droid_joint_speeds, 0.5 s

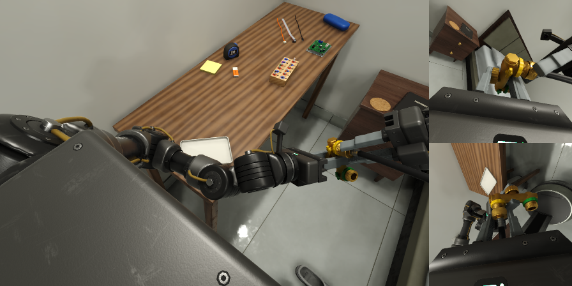R joints 88 27 -81 101 -61 24 -21, 481 -14 259, -23 65 -72, 13 -71 -69, 30. L joints 33 27 -77 127 37 -45 -120, 500 0 202, 80 -59 -13, -38 -66 64, 35. Torso joints 717. Camera 108 46 644, 46 36 -81, 62 -78 0

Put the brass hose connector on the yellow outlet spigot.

[-0.16, 0.09, 0.12, 0.03, 0.12, 0.01, 0.25, 1.00, 0.00, 0.00, 0.00, 0.00, 0.00, 0.00, 0.00, 1.00, 0.000]
